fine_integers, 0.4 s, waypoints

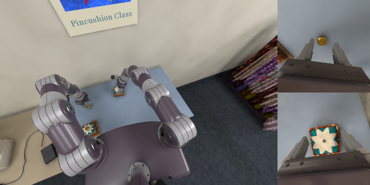R 569 60 59, 1 49 -87, 100 -2 0, 94. L 480 335 56, 1 0 -100, 93 -36 1, 54. Base. Camera 10 -13 881, 50 -12 -86, -22 -98 0
56894,6031,5903,-19517,-19229,-5132,9352,48047,33500,5587,25787,17750,141,5400,0,0,0

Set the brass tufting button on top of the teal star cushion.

54464,5264,9743,-19654,-18231,-6136,9352,47533,33353,2031,25791,17753,149,5400,5,-6,-1
